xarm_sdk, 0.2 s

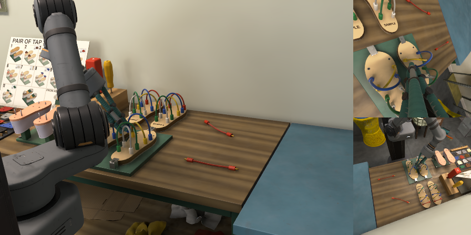R 535 60 76, 21 -54 -82, 29 -76 58, 14. Base. Camera -460 -629 598, 82 42 -39, 43 -90 -6
arm.set_servo_cartesian([534.5, 60.2, 76.3, 144.8, -0.2, 20.7])
arm.set_gripper_position(92)
base.move(0.0, 0.0, 0.0)

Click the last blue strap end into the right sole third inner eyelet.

arm.set_servo_cartesian([532.6, 59.0, 65.3, 142.4, 0.4, 21.2])
arm.set_gripper_position(0)
base.move(0.0, 0.1, 0.0)
